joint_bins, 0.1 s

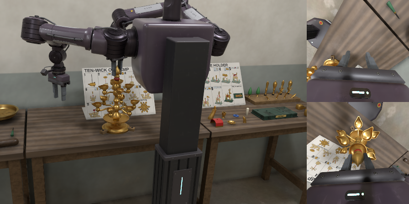R joints 116 -10 -105 84 -72 27 148, 410 132 1093, 1 0 -100, -60 80 -1, 35. L joints 114 73 -129 101 -73 4 60, 431 416 973, 0 0 -100, 83 56 0, 48. Torso joints 811. Base. Camera -1130 516 1536, 87 -34 -35, -34 -94 6

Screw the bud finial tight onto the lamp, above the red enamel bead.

127 128 129 128 127 127 136 115 128 128 128 128 128 128 128 111 128 128 128 128
